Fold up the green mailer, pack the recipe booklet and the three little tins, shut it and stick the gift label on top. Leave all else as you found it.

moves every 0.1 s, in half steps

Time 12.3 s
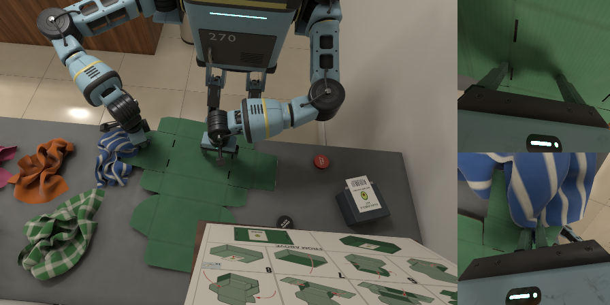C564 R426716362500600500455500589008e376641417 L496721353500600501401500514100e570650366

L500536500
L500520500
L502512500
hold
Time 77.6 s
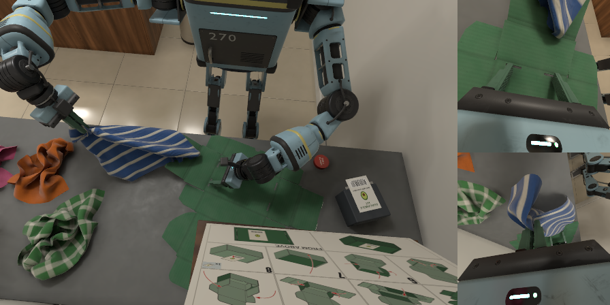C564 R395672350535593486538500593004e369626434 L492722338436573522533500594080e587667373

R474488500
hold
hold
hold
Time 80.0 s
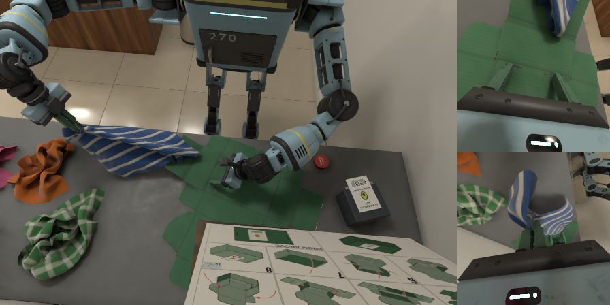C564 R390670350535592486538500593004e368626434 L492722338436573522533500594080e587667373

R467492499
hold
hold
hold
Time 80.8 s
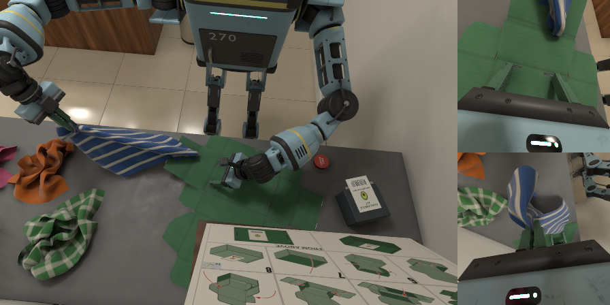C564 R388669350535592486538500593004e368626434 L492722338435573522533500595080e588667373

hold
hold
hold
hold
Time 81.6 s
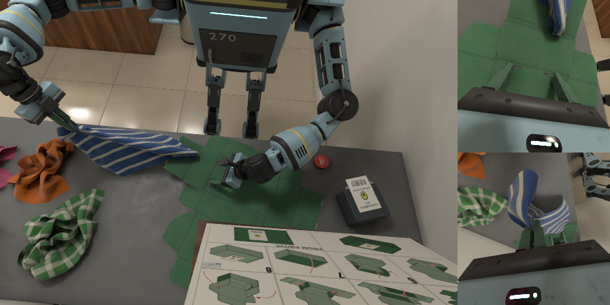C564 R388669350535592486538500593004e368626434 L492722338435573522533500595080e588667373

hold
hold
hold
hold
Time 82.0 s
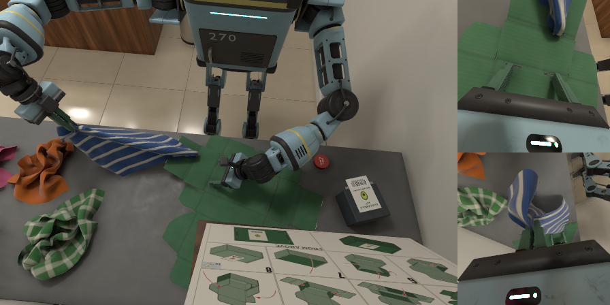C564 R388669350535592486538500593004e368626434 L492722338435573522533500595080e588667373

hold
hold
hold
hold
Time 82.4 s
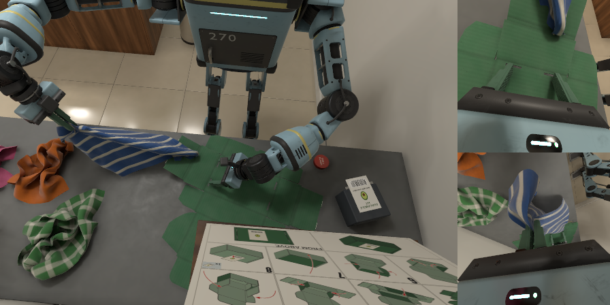C564 R388669350535592486538500593004e368626434 L492722338435573522533500595080e588667373

hold
hold
hold
hold
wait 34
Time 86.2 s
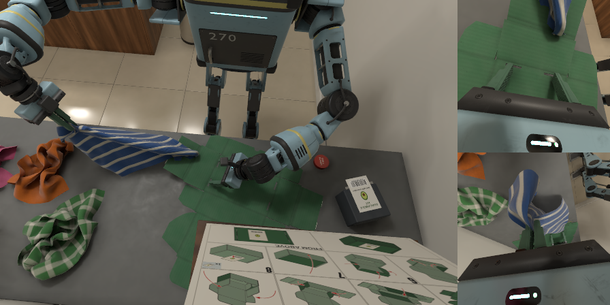C564 R388669350535592486538500593004e368626434 L492722338435573522533500595080e588667373

R481500497 L502522502
R471500495 L502524502
R475500494
hold
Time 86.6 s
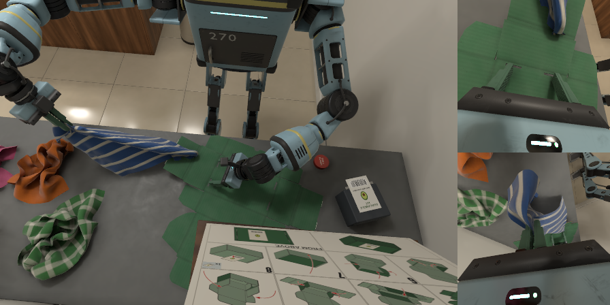C564 R385669350536592486537500593004e369626434 L492722338435573522532500595080e587667373

hold
hold
hold
hold
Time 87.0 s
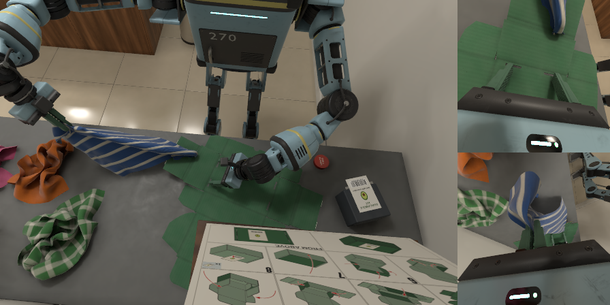C564 R385669350536592486537500593004e369626434 L492722338435573522532500595080e587667373

hold
hold
hold
hold
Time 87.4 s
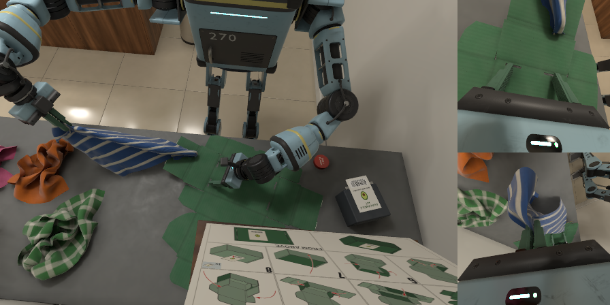C564 R385669350536592486537500593004e369626434 L492722338435573522532500595080e587667373

hold
hold
hold
hold
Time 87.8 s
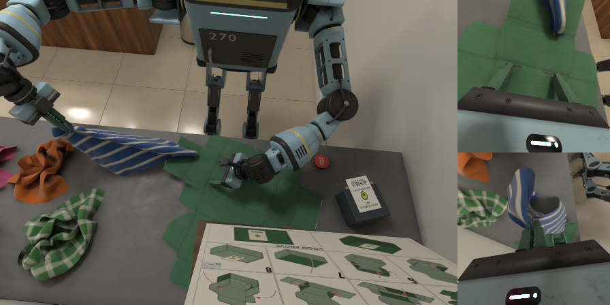C564 R385669350536592486537500593004e369626434 L492722338435573522532500595080e587667373

hold
hold
hold
hold
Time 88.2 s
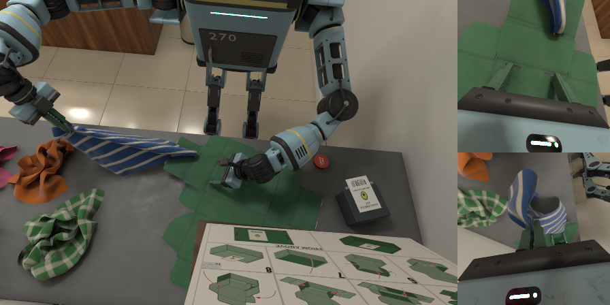C564 R385669350536592486537500593004e369626434 L492722338435573522532500595080e587667373

hold
hold
hold
hold
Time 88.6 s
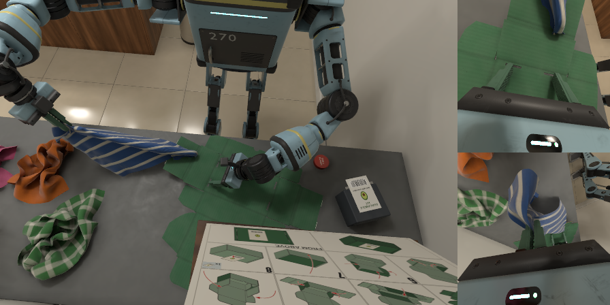C564 R385669350536592486537500593004e369626434 L492722338435573522532500595080e587667373

hold
R518490501500498502500
R546478507
R561456514e498482511
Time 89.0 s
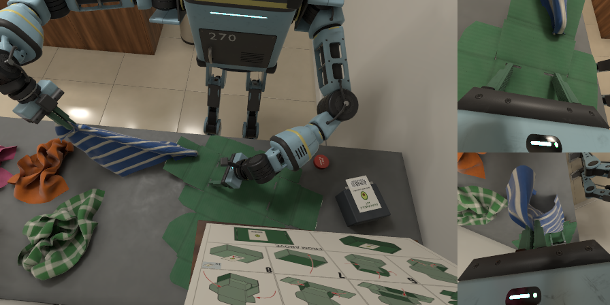C564 R390667351535593486537500593004e369625434 L492722338435573522532500595080e587667373

R564440518
R566432517500498498500
R570432517499498496500
R574436518499500496500
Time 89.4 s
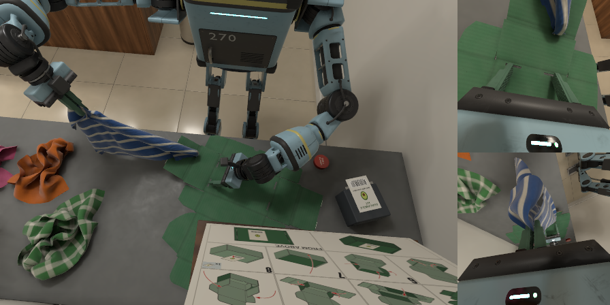C564 R404654355536592486536500593004e369621436 L492722338435573522532500595080e588667373

R578438519499500496500
R582440519499500496500
R584444518499500494500e509472492
R585450514499500494500
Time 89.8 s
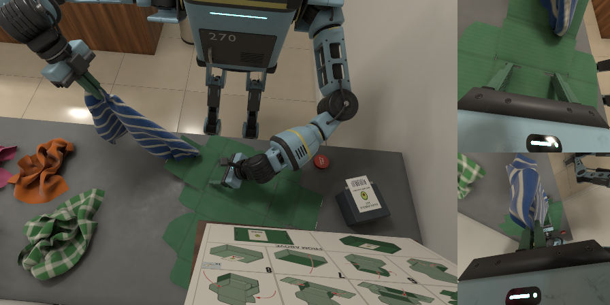C564 R421641360539591485536500593004e370617434 L492722338435573522532500595080e588667373

R581458509499500496500
R553476501
R520492499500500498500
hold
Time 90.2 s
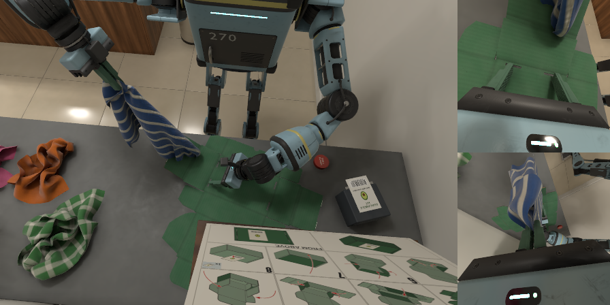C564 R432635362540590484536500593004e372613431 L492722338435573522532500595080e587667373

hold
R497500496
hold
hold
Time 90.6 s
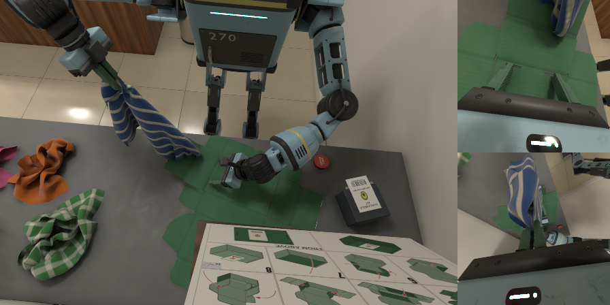C564 R432635362541590484536500593004e372613431 L492722338435573522532500595080e587667373

hold
hold
hold
hold
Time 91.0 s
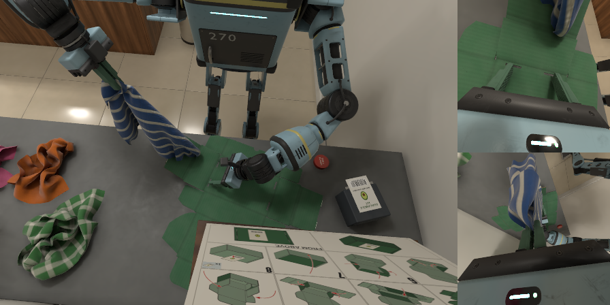C564 R432635362541590484536500593004e372613431 L492722338435573522532500595080e587667373

hold
hold
hold
hold
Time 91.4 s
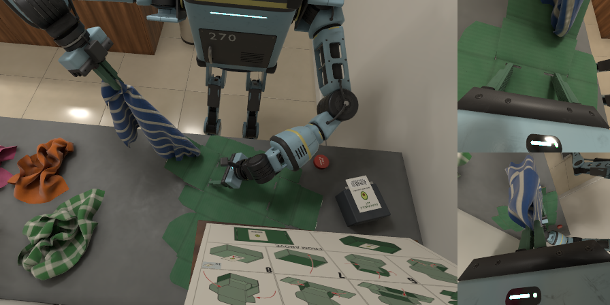C564 R432635362541590484536500593004e372613431 L492722338435573522532500595080e587667373

hold
hold
hold
hold
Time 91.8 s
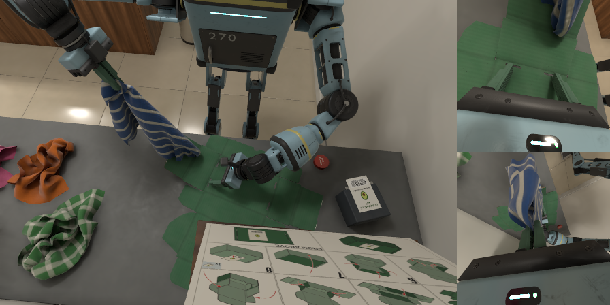C564 R432635362541590484536500593004e372613431 L492722338435573522532500595080e587667373

hold
hold
hold
hold
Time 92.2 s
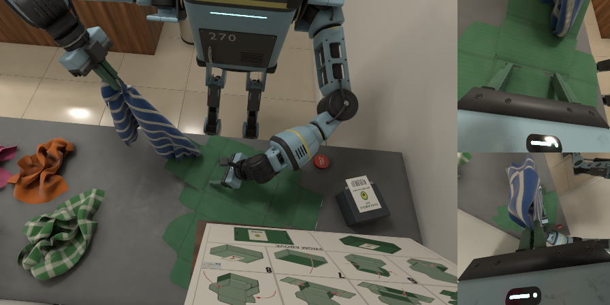C564 R432635362541590484536500593004e372613431 L492722338435573522532500595080e587667373

hold
hold
hold
hold
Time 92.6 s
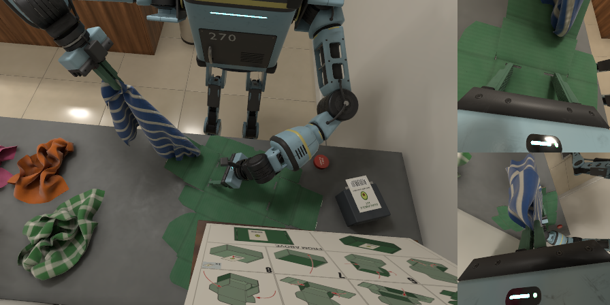C564 R432635362541590484536500593004e372613431 L492722338435573522532500595080e587667373

hold
hold
hold
hold
hold
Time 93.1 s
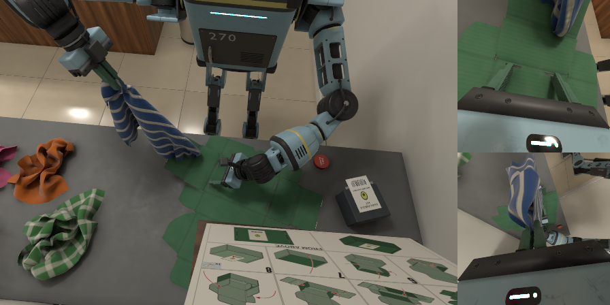C564 R432635362541590484536500593004e372613431 L492722338435573522532500595080e587667373

L501494506
L492466512499504494516
L460448525e485468484
L432452540498506500500e465472484
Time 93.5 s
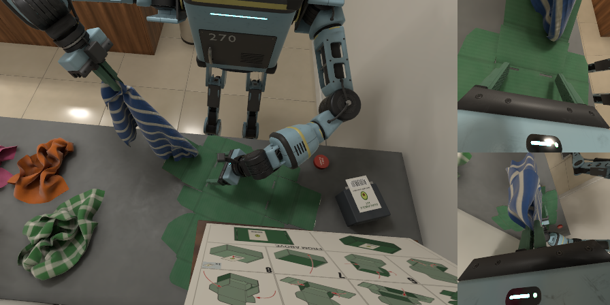C564 R432635361541590484536500593004e372613431 L489716340437574523534500594096e587663371

L417470548e449484488
L414482543e442492491
L421498535e439500496
L434516527e441510502
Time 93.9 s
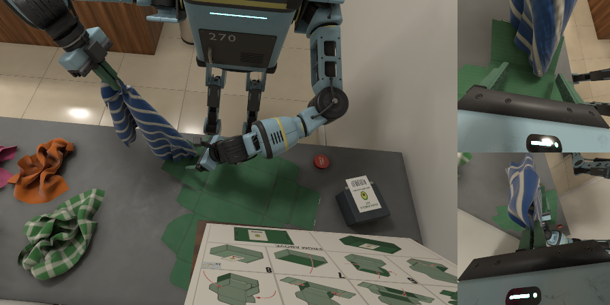C564 R432635361541590484536500593004e372613431 L471712350437574524536500593096e575661369

L458534517e459518507
L481550507e473526511
L494550503e486528511
R500498500 L496542503e487522508
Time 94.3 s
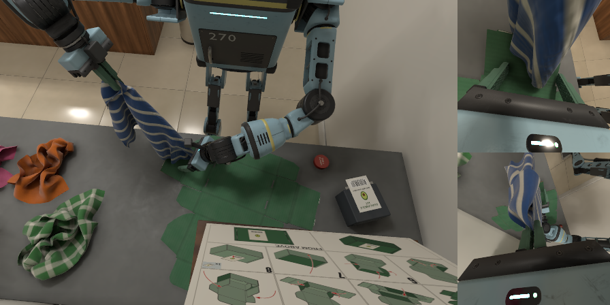C564 R432635361541590484536500593004e372613431 L465720352437574524536501593096e569665371

R494482501 L500542502
R486468500 L504548501
R488476498 L504548501
R493490497
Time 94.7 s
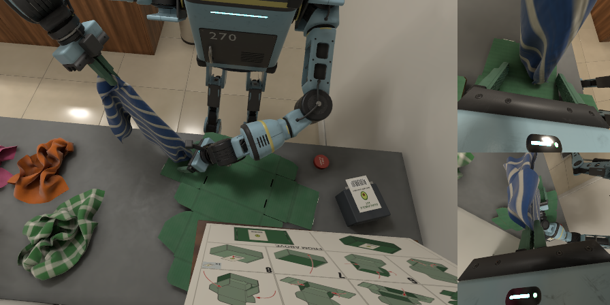C564 R431631362540590484536500593004e372612431 L464722352435572524536501593096e568667372

L506540501
hold
hold
hold
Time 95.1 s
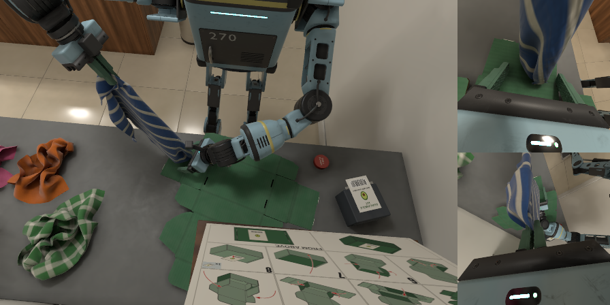C564 R431631362540590484536500593004e372612431 L464722352435572525536500593096e568668372

hold
hold
hold
hold
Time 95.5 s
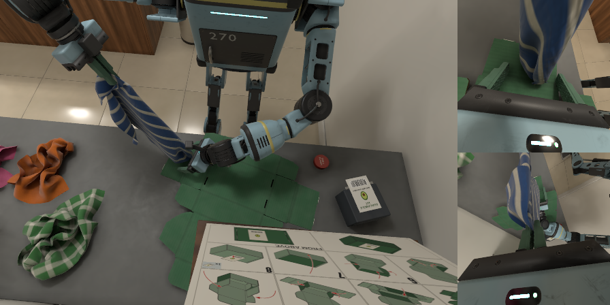C564 R431631362540590484536500593004e372612431 L464722352435572525536500593096e568668372

hold
hold
hold
hold
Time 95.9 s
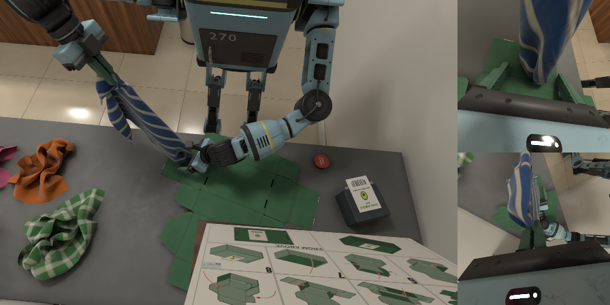C564 R431631362540590484536500593004e372612431 L464722352435572525536500593096e568668372

hold
hold
hold
hold
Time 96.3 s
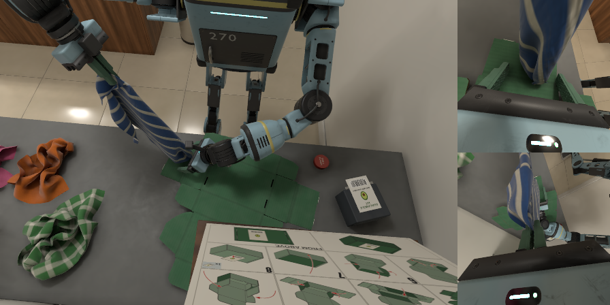C564 R431631362540590484536500593004e372612431 L464722352435572525536500593096e568668372

hold
hold
hold
hold
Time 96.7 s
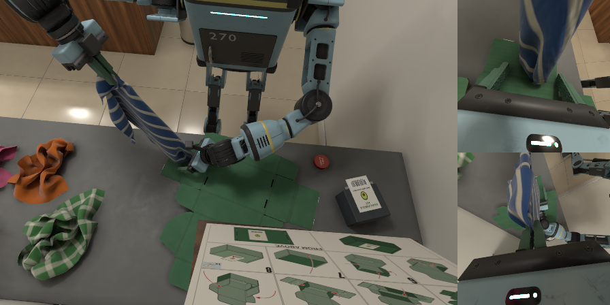C564 R431631362540590484536500593004e372612431 L464722352435572524536500593096e568668372

hold
hold
hold
hold
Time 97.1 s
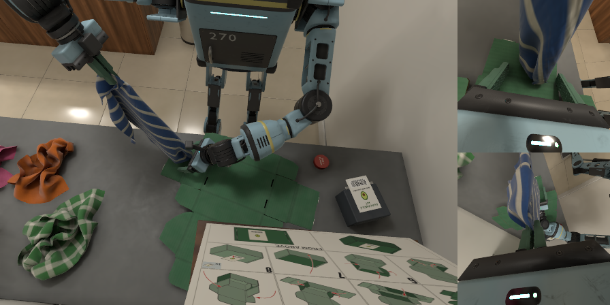C564 R431631362540590484536500593004e372612431 L464722352435572524536500593096e568668372

hold
hold
hold
hold
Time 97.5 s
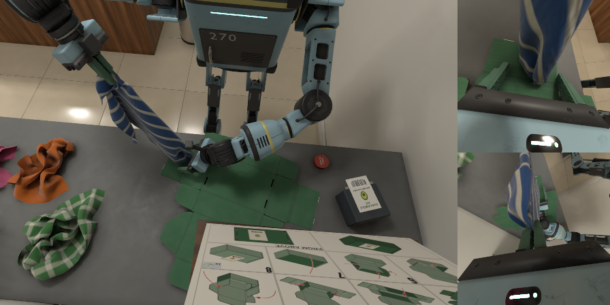C564 R431631362540590484536500593004e372612431 L464722352435572524536500593096e568668372

hold
hold
hold
hold
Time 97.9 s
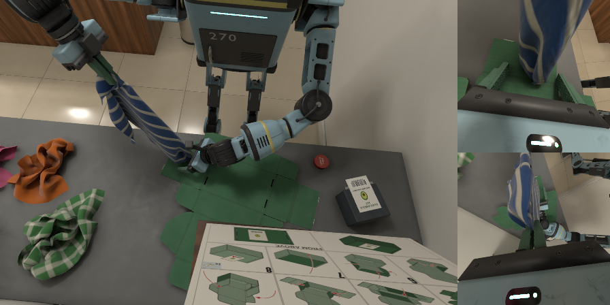C564 R431631362540590484536500593004e372612431 L464722352435572524536500593096e568668372

hold
hold
hold
hold
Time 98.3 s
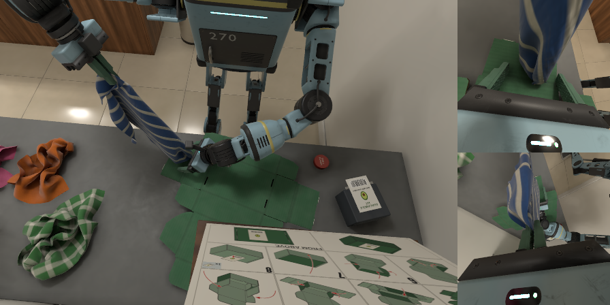C564 R431631362540590484536500593004e372612431 L464722352435572524535500593096e568668372

hold
R489484498 L506542501
R484470499 L506546501
R488476498
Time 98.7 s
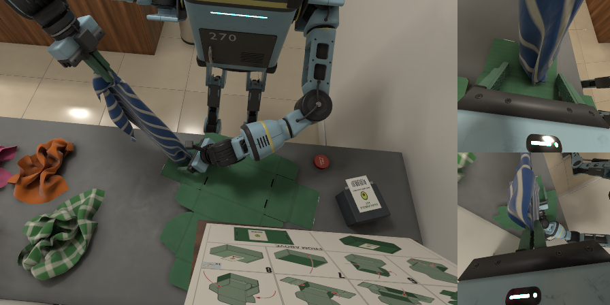C564 R429627362540590484536500593004e372611431 L464722352435572524535500593096e568668372

hold
hold
hold
hold
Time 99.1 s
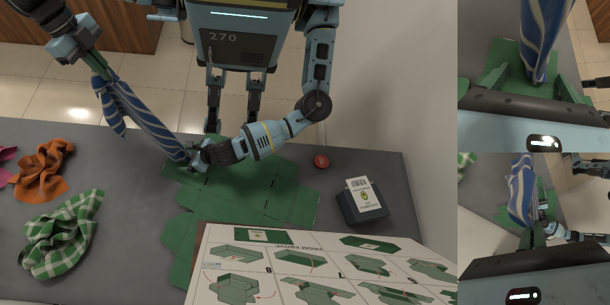C564 R429627362540590484536500593004e373611431 L464722352435572524536501593096e568668372

hold
hold
hold
hold
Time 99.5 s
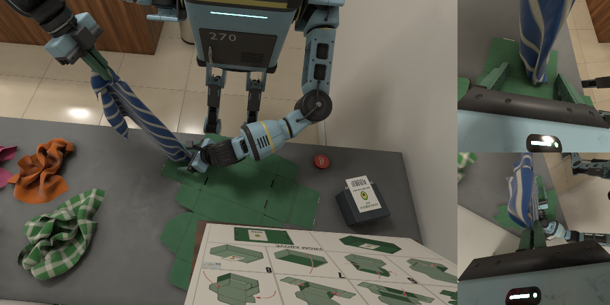C564 R429627362540590484536500593004e373611431 L464722352435572524536501593096e568668372

hold
hold
hold
hold
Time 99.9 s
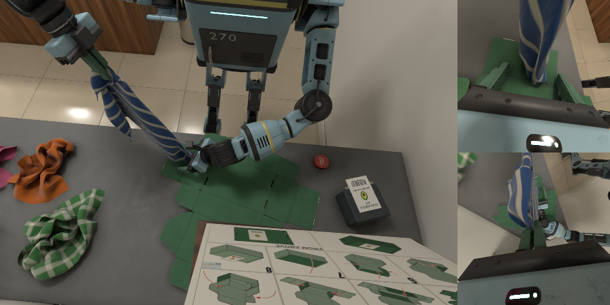C564 R429627362540590484536500593004e373611431 L464722352435572524536501593096e568668372

hold
hold
hold
hold
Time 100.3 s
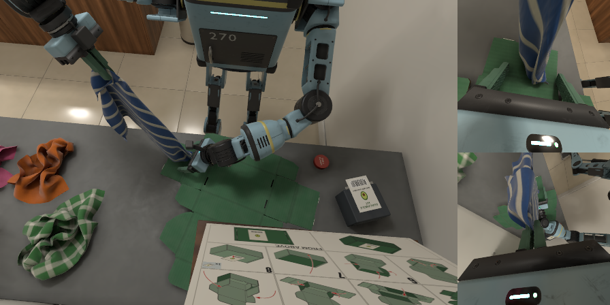C564 R429627362540590484536500593004e373611431 L464722352435572524536501593096e568668372

hold
hold
hold
hold
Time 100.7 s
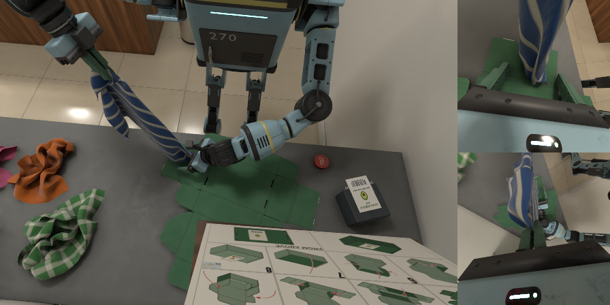C564 R429627362540590484536500593004e373611431 L464722352435572524536501593096e568668372

hold
hold
hold
hold
hold
